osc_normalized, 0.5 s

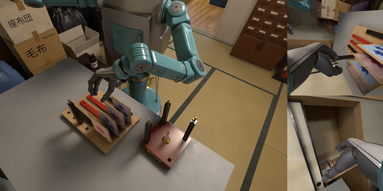R 525 -292 480, 85 26 -45, 44 -83 36, 96, tips 15 -12 123, 21 106 124, 4 106 125. L 585 131 221, 59 -15 -79, 25 97 0, 32, tips 15 -23 124, 24 -70 125, 6 -71 125. Base. Camera 868 434 690, -59 -26 -77, -43 90 3

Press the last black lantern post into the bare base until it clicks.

[0.000, 0.000, 0.000, 0.000, 0.000, 0.000, -1.00, 0.000, 0.000, 0.000, 0.000, 0.000, 0.000, 0.000, 0.000, 0.000, 0.258, -0.559, -0.051, -0.001, 0.000, 0.030, 0.32, 0.000, 0.000, 0.000, 0.000, 0.000, 0.000, 0.000, 0.000, 0.000, 0.000, 0.000, 0.000]
